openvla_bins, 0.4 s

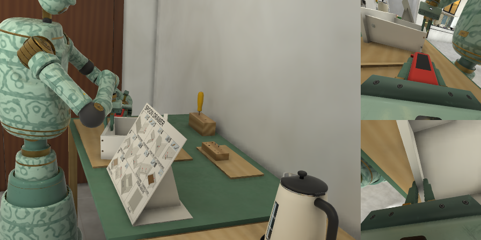R -310 34 1753, -3 96 28, 100 3 1, 14. L -312 -16 2041, 0 41 -91, -100 -7 -3, 42. Base. Camera 644, 7 -96 -28

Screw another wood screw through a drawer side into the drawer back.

128 127 130 128 128 128 3 128 130 125 128 128 128 73 128 128 128
